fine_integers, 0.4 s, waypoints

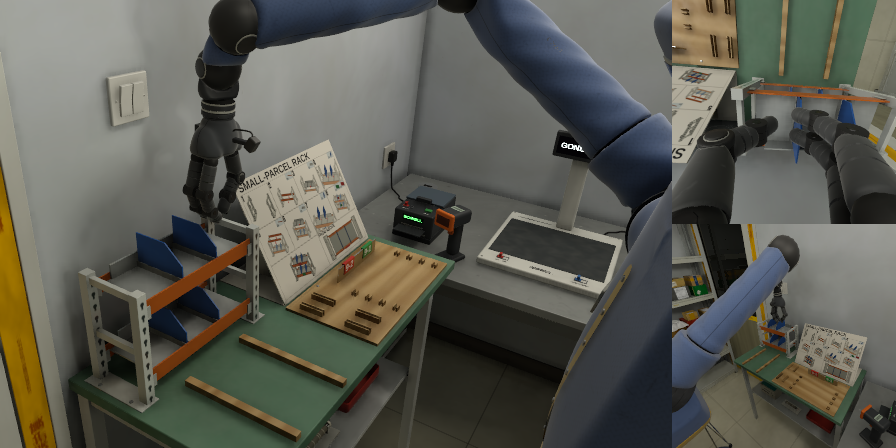R 842 -1 288, 2 3 -100, -2 100 3, 15, tips 0 -19 176, 15 19 178, -15 18 178. Base. Camera 150 787 769, 43 -79 -44, -86 -51 6
84153,-129,28844,-302,31203,525,1534,0,-1934,17635,1517,1861,17785,-1517,1838,17789,0,0,0

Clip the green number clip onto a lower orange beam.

78356,-14515,24194,-6237,29864,-326,1528,0,-1964,17646,1517,1788,17826,-1517,1848,17783,6,6,2
